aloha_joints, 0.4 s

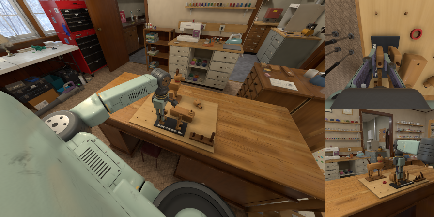R joints -97 98 83 114 80 92 62, 571 286 102, 1 0 -100, 98 18 1, 17. Torso joints 619. Base. Head 34 45. Camera 222 45 582, 59 39 -70, 56 -83 0
[-1.701, 1.717, 1.456, 1.983, 1.394, 1.605, 1.090, 0.14, 0.619, 0.000, 0.000, 0.000, 0.589, 0.783]

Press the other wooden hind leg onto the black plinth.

[-1.703, 1.720, 1.453, 1.985, 1.390, 1.606, 1.090, 0.23, 0.619, 0.000, 0.000, 0.000, 0.589, 0.783]
